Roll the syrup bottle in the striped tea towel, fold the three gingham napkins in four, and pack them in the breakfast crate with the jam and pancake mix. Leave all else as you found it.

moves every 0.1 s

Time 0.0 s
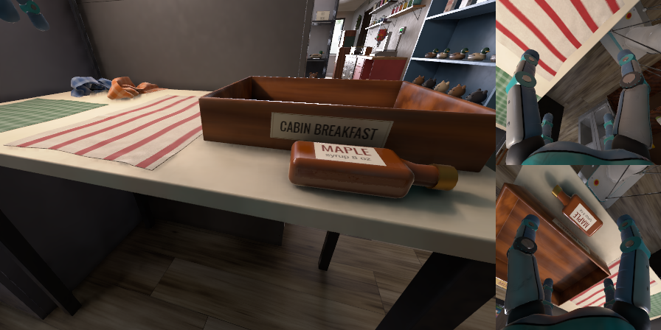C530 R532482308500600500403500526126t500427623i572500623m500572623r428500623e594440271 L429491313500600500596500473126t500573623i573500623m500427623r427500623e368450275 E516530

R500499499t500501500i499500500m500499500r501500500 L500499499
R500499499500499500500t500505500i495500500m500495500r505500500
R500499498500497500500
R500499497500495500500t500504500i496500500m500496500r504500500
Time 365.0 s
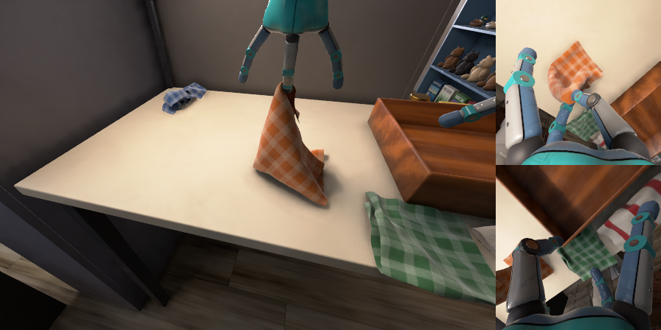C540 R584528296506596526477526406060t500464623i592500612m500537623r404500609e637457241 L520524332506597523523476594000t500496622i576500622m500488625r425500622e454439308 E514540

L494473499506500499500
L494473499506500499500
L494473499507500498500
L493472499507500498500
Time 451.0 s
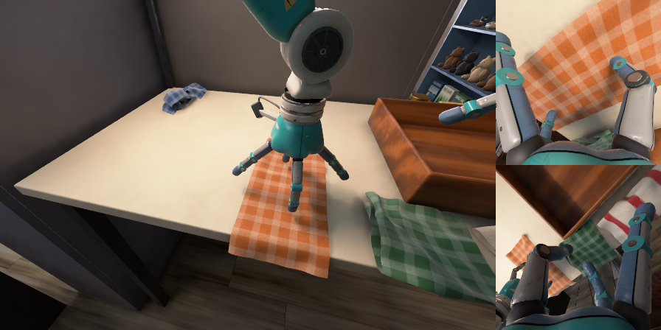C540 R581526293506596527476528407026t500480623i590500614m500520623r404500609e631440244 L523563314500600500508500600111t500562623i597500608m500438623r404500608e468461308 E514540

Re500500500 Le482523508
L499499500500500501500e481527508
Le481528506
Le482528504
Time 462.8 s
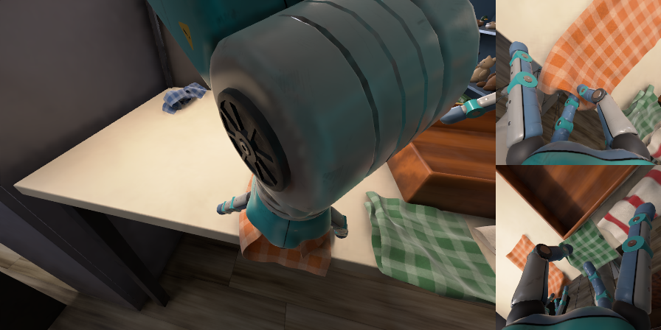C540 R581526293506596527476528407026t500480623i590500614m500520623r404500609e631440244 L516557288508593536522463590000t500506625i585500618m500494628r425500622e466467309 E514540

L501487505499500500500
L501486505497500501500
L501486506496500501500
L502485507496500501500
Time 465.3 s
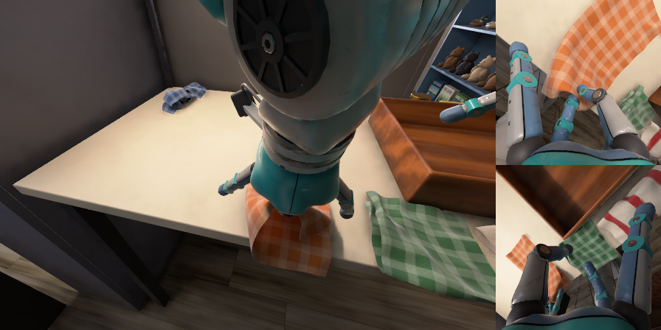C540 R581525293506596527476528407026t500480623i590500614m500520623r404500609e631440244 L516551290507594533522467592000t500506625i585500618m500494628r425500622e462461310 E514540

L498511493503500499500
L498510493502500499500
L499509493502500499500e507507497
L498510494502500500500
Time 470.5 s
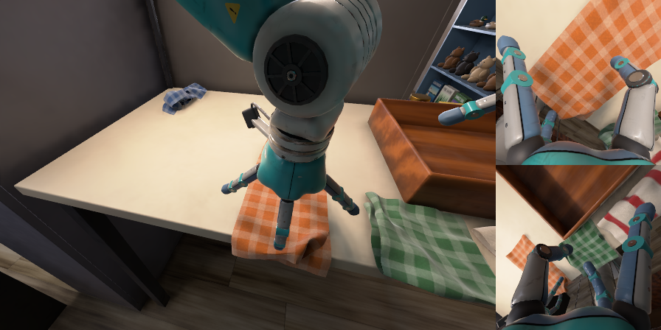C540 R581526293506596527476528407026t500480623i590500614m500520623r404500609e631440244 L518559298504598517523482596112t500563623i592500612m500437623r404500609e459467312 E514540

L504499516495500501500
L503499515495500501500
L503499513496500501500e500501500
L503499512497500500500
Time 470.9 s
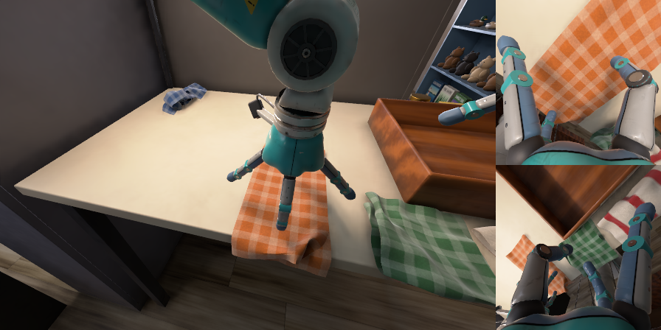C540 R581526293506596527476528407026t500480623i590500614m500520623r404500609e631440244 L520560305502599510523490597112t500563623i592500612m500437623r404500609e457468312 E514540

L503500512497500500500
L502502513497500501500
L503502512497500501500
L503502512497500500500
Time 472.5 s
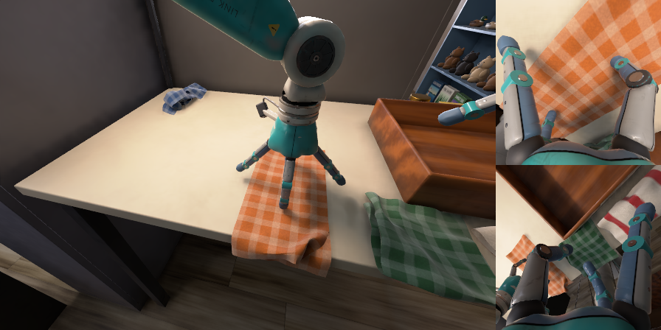C540 R581526293506596527476528407026t500480623i590500614m500520623r404500609e631440244 L523566317500600500523500597112t500563623i592500612m500437623r404500609e459477311 E514540

L500504499
hold
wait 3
L499499499
L499500499
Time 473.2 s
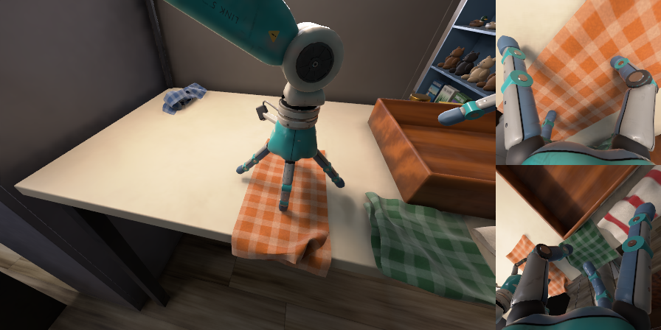C540 R581526293506596527476528407026t500480623i590500614m500520623r404500609e631440244 L523567317500600500523500597112t500563623i592500612m500437623r404500609e459478311 E514540

L500501499
L500501499
hold
Lt500500501
hold
Lt500499501
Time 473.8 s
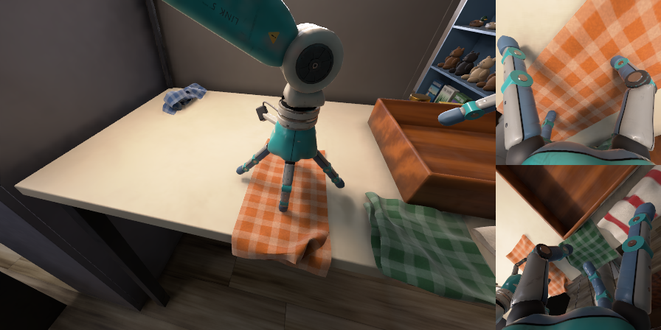C540 R581526293506596527476528407026t500480623i590500614m500520623r404500609e631440244 L523567317500600500523500597113t500563623i592500612m500437623r404500609e459478311 E514540

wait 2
L499501498
L498501494t500499500
L498500492
L498500490
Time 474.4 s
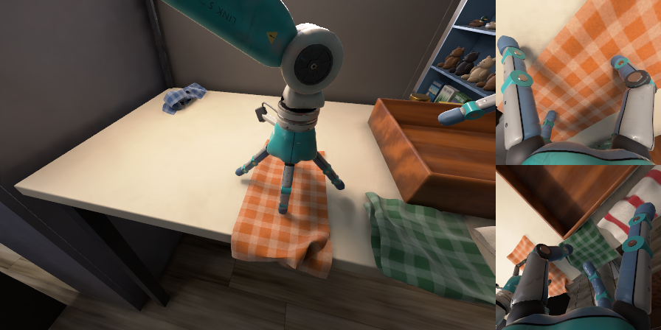C540 R581526293506596527476528407026t500480623i590500614m500520623r404500609e631440244 L522567315500600500523500597113t500564623i592500612m500437623r404500609e459477311 E514540

L498500490
L498500490t500498500m500501500
L498500491
L497500491
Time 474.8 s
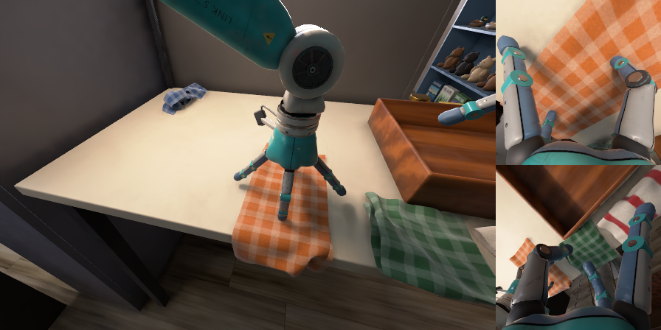C540 R581526293506596527476528407026t500480623i590500614m500520623r404500609e631440244 L522567312500600500523500597111t500563623i592500612m500438623r404500609e458477311 E514540

L497501491
L497500490m500499500
L497500490
L498501491
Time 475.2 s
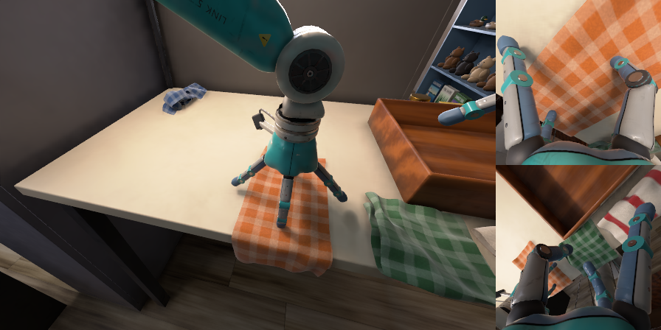C540 R581526293506596527476528407026t500480623i590500614m500520623r404500609e631440244 L521567308500600500523500597111t500563623i592500612m500438623r404500609e457476311 E514540

L498501491
L497500490m500499500
L497500492t500498501
hold
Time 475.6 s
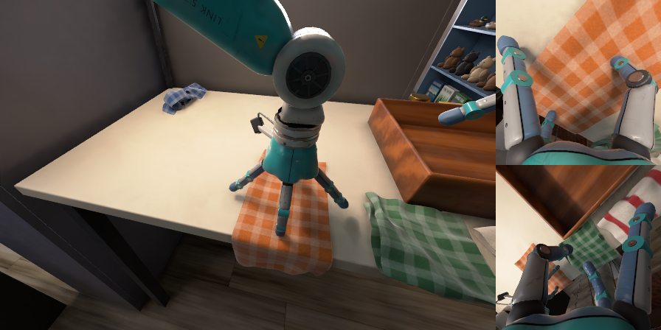C540 R581526293506596527476528407026t500480623i590500614m500520623r404500609e631440244 L520567305500600500523500597112t500563623i592500612m500437623r404500609e457476311 E514540

hold
hold
hold
hold
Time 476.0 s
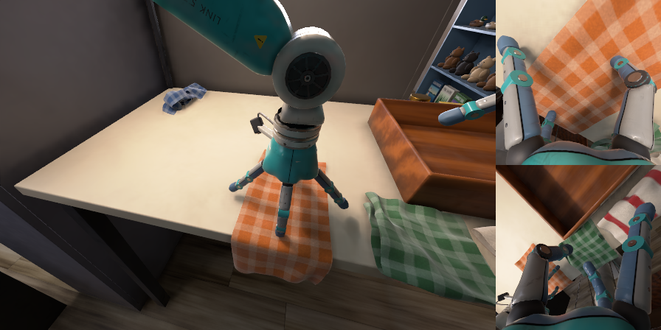C540 R581526293506596527476528407026t500480623i590500614m500520623r404500609e631440244 L520567305500600500523500597112t500563623i592500612m500437623r404500609e457475311 E514540

hold
hold
hold
hold
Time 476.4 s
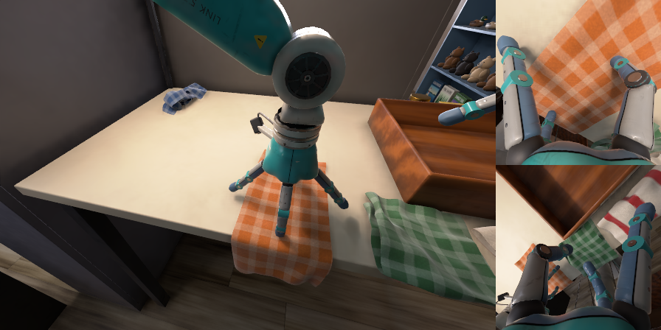C540 R581526293506596527476528407026t500480623i590500614m500520623r404500609e631440244 L520567305500600500523500597112t500563623i592500612m500437623r404500609e457475311 E514540

hold
hold
hold
hold
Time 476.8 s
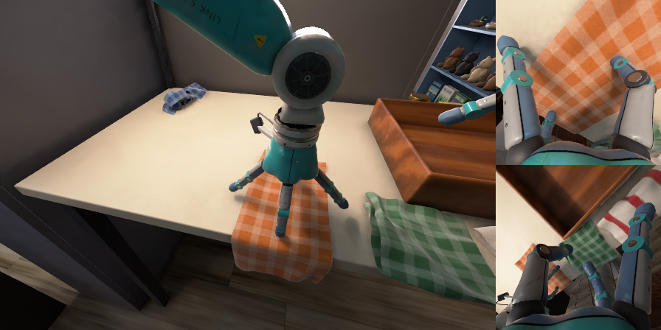C540 R581526293506596527476528407026t500480623i590500614m500520623r404500609e631440244 L520567305500600500523500597112t500563623i592500612m500437623r404500609e457475311 E514540

Lt500497500
L500501500
L501500503
L501500505
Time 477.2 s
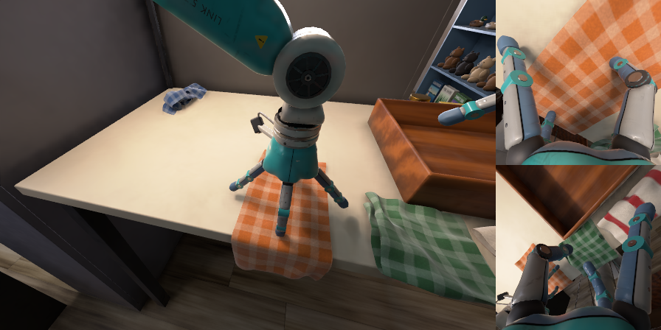C540 R581526293506596527476528407026t500480623i590500614m500520623r404500609e631440244 L520567306500600500523500597111t500561623i592500612m500436623r404500609e457476311 E514540

L501500507m500501500
L501500507500501501500t500501500
L501501507t500502500
L502500507t500503500
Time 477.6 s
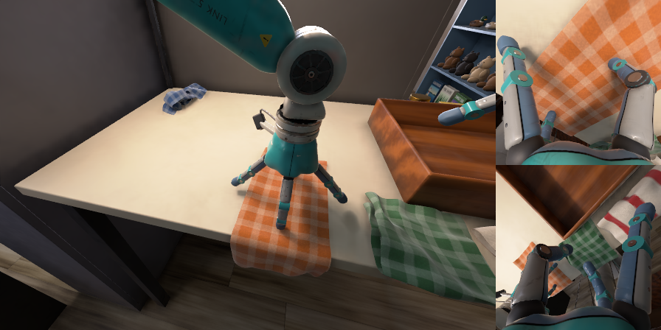C540 R581526293506596527476528407026t500480623i590500614m500520623r404500609e631440244 L521567309499600500524500597110t500560623i592500612m500437623r404500609e458476311 E514540

L501500507
L501500507t500503500
L501500506t500503500
L502500506
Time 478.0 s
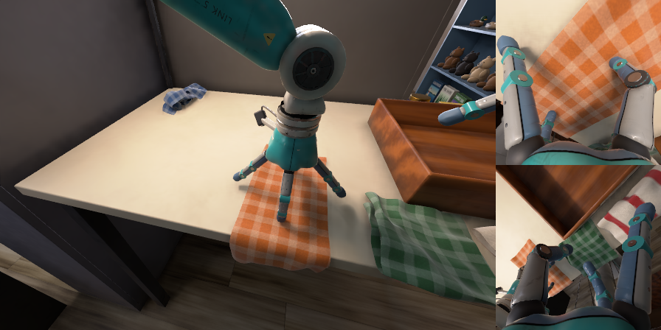C540 R581526293506596527476528407026t500480623i590500614m500520623r404500609e631440244 L521567312499600500524500597111t500562623i592500612m500438623r404500609e458477311 E514540

L502500507t500503500
L502501507
L501500506
L501500506
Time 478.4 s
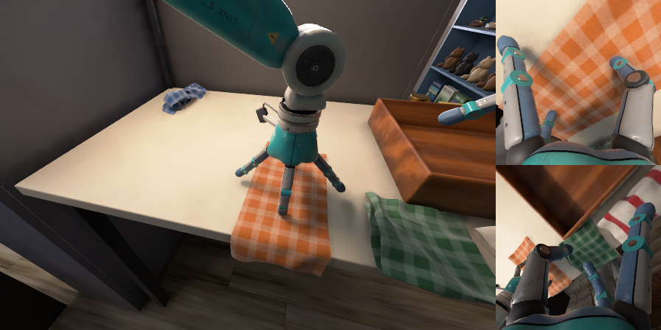C540 R581526293506596527476528407026t500480623i590500614m500520623r404500609e631440244 L522567315499600500524500597111t500563624i592500612m500438623r404500609e459477311 E514540

L502500507
L502500507
L501500507
L501500505t500502499
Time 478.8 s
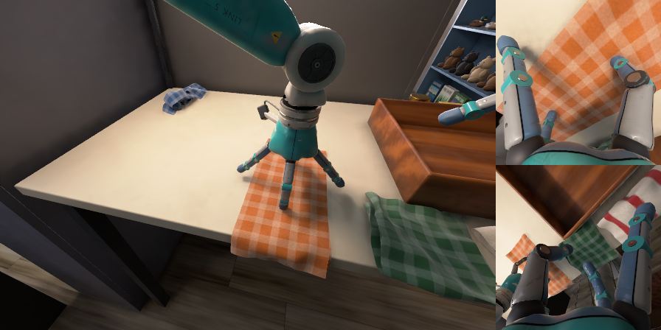C540 R581526293506596527476528407026t500480623i590500614m500520623r404500609e631440244 L523567318499600500524500597112t500563624i592500612m500438623r404500609e460478310 E514540

hold
Lm500499500
Lt500501500m500499501
hold
hold
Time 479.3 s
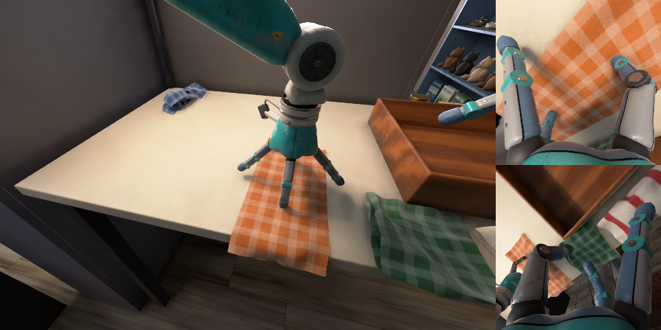C540 R581526293506596527476528407026t500480623i590500614m500520623r404500609e631440244 L523567319499600500524500597113t500564623i592500612m500437624r404500609e460478310 E514540

Lm500499500
Lt500498500m500501500
L499501500t500493501i503500498m500508501r502500502
L500500502500500499500t500489501i499500500m500514501r505500504
L500500503t500488502i497500503m500516502
L500501503t500492501i495500504m500511501r505500504
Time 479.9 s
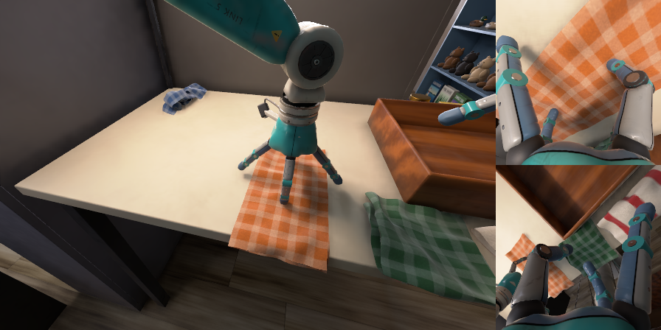C540 R581526293506596527476528407026t500480623i590500614m500520623r404500609e631440244 L524567320500600500524500597098t500556624i591500612m500444624r408500612e460478310 E514540

L500501503t500496500i495500504m500505500r505500504
L500501503t500499499i495500504m500501499r505500504
L500501503i499500501
Lt500500499i502500499r501500500
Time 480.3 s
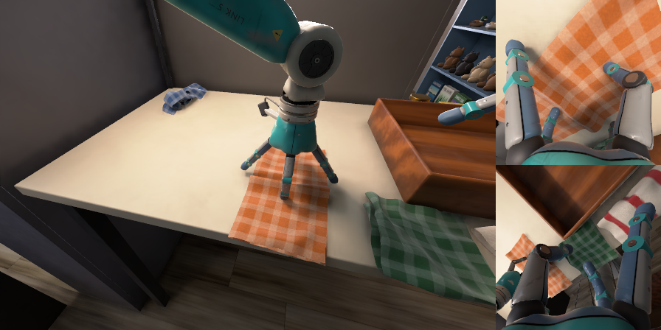C540 R581526293506596527476528407026t500480623i590500614m500520623r404500609e631440244 L524567321500600500524500597093t500552624i587500616m500446624r413500616e460479310 E514540

Lt500499500i504500497m500502500r497500498
Li504500497
Li504500496m500502500
Li504500497r497500497
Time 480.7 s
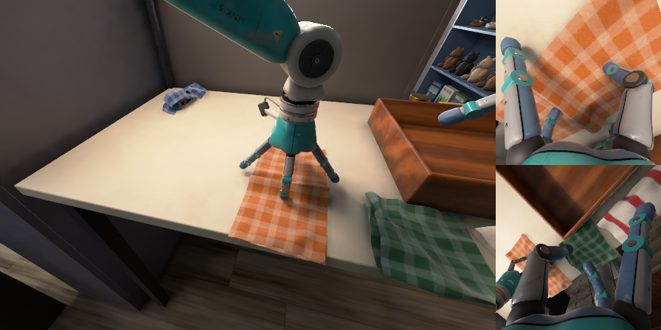C540 R581526293506596527476528407026t500480623i590500614m500520623r404500609e631440244 L524567321500600500524500597092t500552623i591500613m500446623r410500614e460479310 E514540

L500500499500499499500i503500497m500501500r496500497
Li504500497
L499500499500499500500
Lr497500497
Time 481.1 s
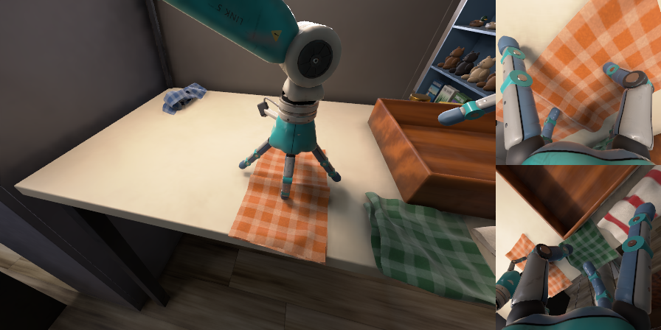C540 R581526293506596527476528407026t500480623i590500614m500520623r404500609e631440244 L524567321501600500523500597092t500552623i592500612m500447623r407500612e460479310 E514540

L500500499500498500500
Li502500498
L500500499500498500500
hold
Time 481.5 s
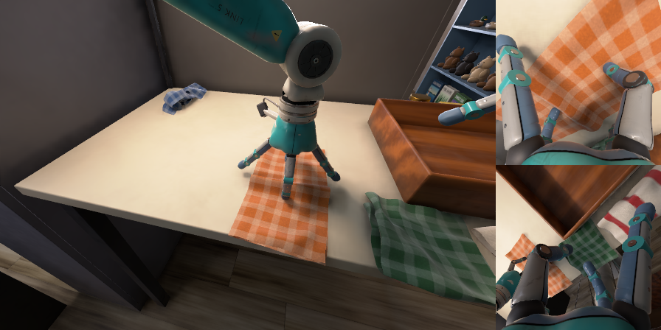C540 R581526293506596527476528407026t500480623i590500614m500520623r404500609e631440244 L524567321501600500521500598092t500552623i593500611m500447623r409500613e460479310 E514540

L499500499501499500500
hold
L499501499500499500500
hold
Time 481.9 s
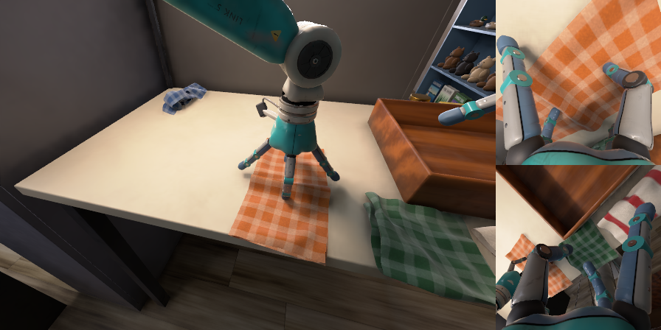C540 R581526293506596527476528407026t500480623i590500614m500520623r404500609e631440244 L524567321501600500519500598092t500552624i592500612m500447623r409500613e460479310 E514540

L500500499
hold
Li503500497
Lt500501500m500499500
Lt500506500m500495500
Lt500511500m500490500
Lt500512500m500489500
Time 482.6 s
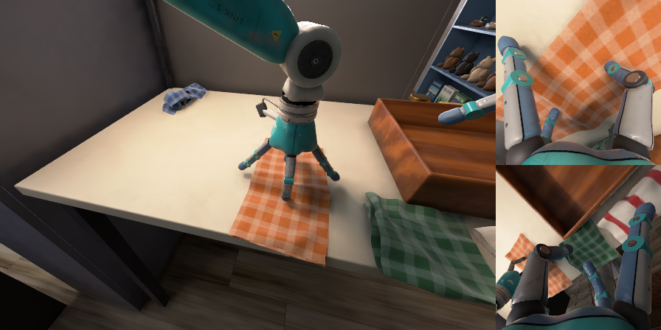C540 R581526293506596527476528407026t500480623i590500614m500520623r404500609e631440244 L524567321501600500519500598100t500557624i592500612m500443623r409500613e460479310 E514540

Lt500510499m500490500
Lt500507498m500493499
Lt500505498m500495499
hold
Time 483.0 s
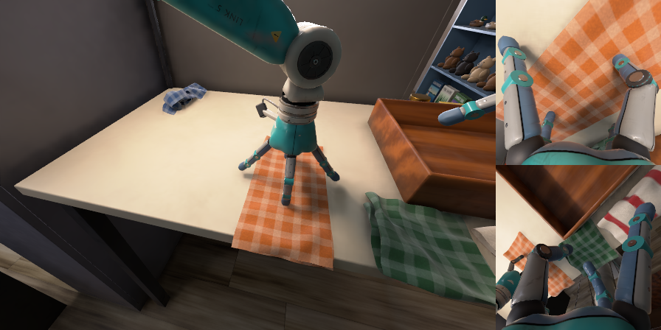C540 R581526293506596527476528407026t500480623i590500614m500520623r404500609e631440244 L524567321501600500519500598119t500566622i592500613m500434623r409500613e460479310 E514540

Lt500501500
Lt500498501m500499500
Lt500497501
L500498499t500497501m500501500
Lt500497501i505500496m500503501r495500495
L499498499t500493502i503500497m500511503r496500496
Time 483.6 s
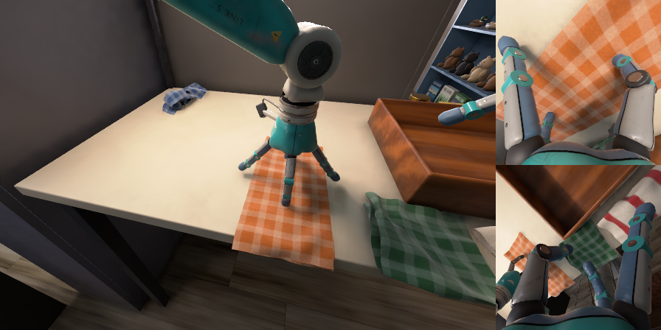C540 R581526293506596527476528407026t500480623i590500614m500520623r404500609e631440244 L524567321501600500519500598118t500565623i592500612m500433623r409500613e460479310 E514540

Lt500488502i500500499m500519503r499500499
Lt500487502i496500503m500520503r502500502
L500499499t500491501i495500504m500516501r504500503
Lt500497500i496500503m500508500r504500503
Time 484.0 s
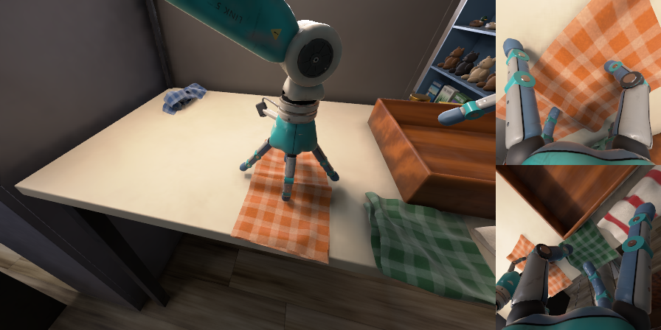C540 R581526293506596527476528407026t500480623i590500614m500520623r404500609e631440244 L524567321501600500519500598092t500553625i588500616m500448626r411500615e459478310 E514540

Lt500500499m500502499
L499501499m500499499
Lt500499499i502500498m500500499r499500499
Lt500498499i504500497m500501499r497500498
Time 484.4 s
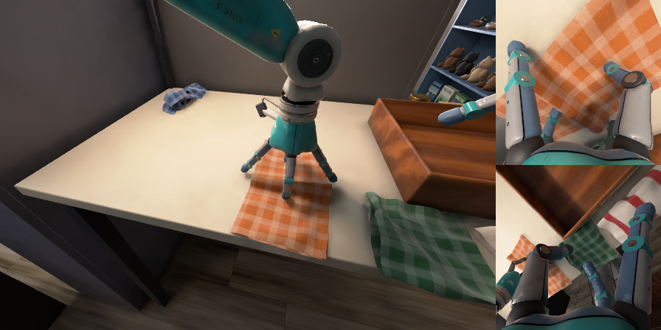C540 R581526293506596527476528407026t500480623i590500614m500520623r404500609e631440244 L524567320501600500519500598090t500553624i586500617m500450624r414500617e459479310 E514540

Lt500497499r496500497
Li502500499r494500496
Li502500498r495500496
L500499499t500499500i503500498r496500496
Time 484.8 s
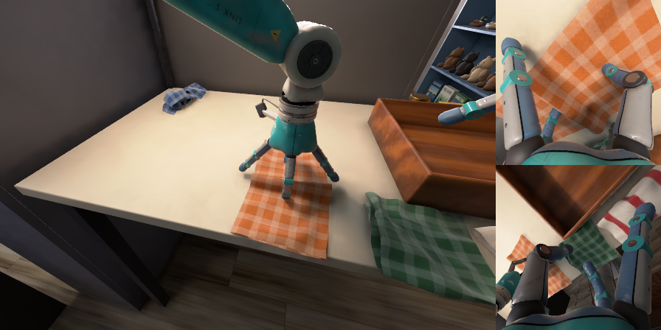C540 R581526293506596527476528407026t500480623i590500614m500520623r404500609e631440244 L524567320501600500519500598087t500550623i590500614m500450623r410500614e459479310 E514540

L500498499i504500497r497500497
L500497499r499500499
Lt500505500i506500495m500494500r496500496
L500497499t500512500m500486500r496500497
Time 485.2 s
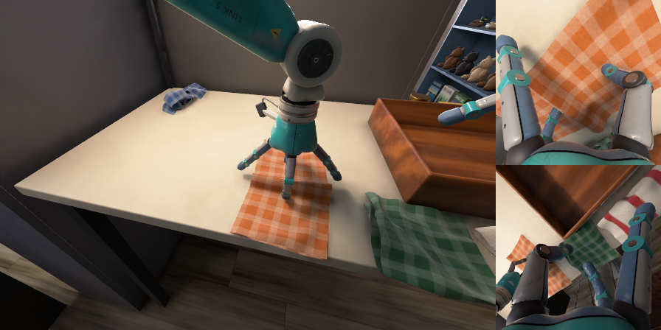C540 R581526293506596527476528407026t500480623i590500614m500520623r404500609e631440244 L524567320501600500519500598087t500550623i593500611m500450624r407500611e459478310 E514540

Lt500514500m500485500
L499498499
Lt500505500
Lt500502500
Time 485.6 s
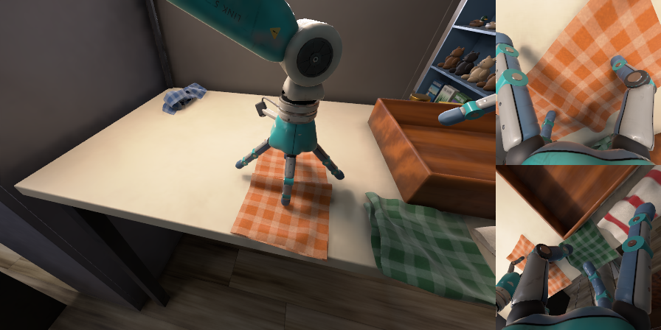C540 R581526293506596527476528407026t500480623i590500614m500520623r404500609e631440244 L523566320501600500519500598115t500564623i596500609m500436624r403500608e459478310 E514540

L500499498
hold
hold
hold
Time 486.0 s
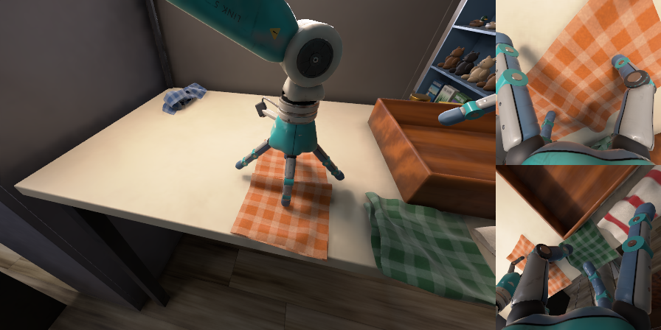C540 R581526293506596527476528407026t500480623i590500614m500520623r404500609e631440244 L523566320501600500519500598116t500565623i596500609m500435624r403500608e459478310 E514540

L496495496503501500500
L493491493507502499500
L492490493508502499500
L494493493508502499500
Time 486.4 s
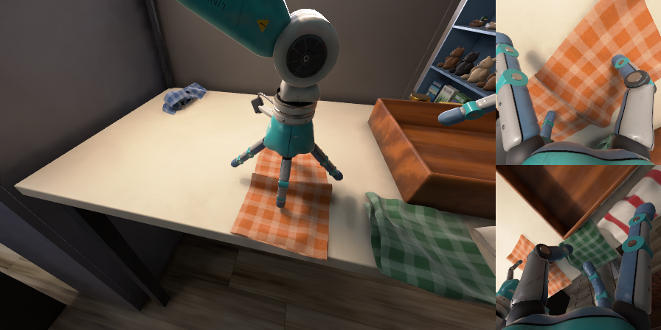C540 R581526293506596527476528407026t500480623i590500614m500520623r404500609e631440244 L521564318502600509522491597116t500565623i596500609m500435624r403500608e457474312 E514540

L495495494508502499500
L497496495507502499500
L498498497504501499500
L499501497
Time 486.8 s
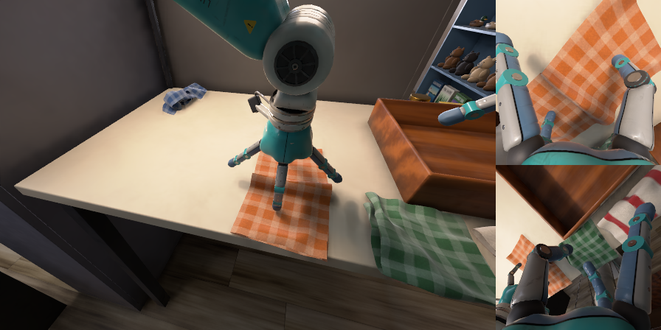C540 R581526293506596527476528407026t500480623i590500614m500520623r404500609e631440244 L520563317504598517523482596116t500565623i596500609m500435624r403500608e456470312 E514540

L499503498
L500504498
hold
hold
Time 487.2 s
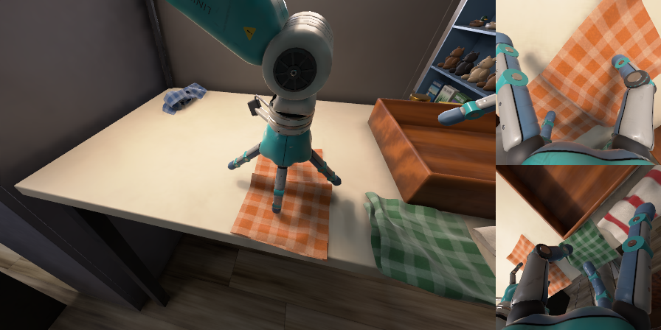C540 R581526293506596527476528407026t500480623i590500614m500520623r404500609e631440244 L520564316504599517524483596116t500565623i596500609m500435624r403500608e456471312 E514540

hold
L499500498
L499500496
L498500495m500500499
L498500495
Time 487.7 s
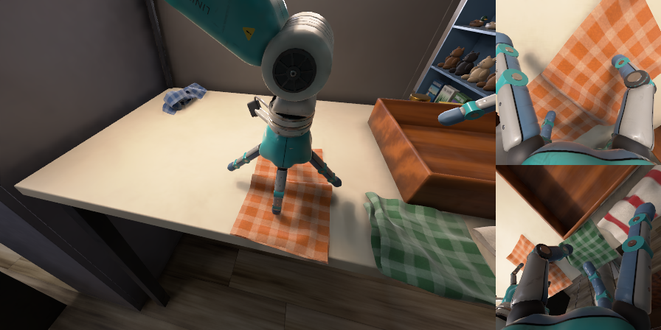C540 R581526293506596527476528407026t500480623i590500614m500520623r404500609e631440244 L520564315504599516524483596116t500565623i596500609m500436624r403500608e456471312 E514540

L499500496
L499500496
L499499495
L498499496
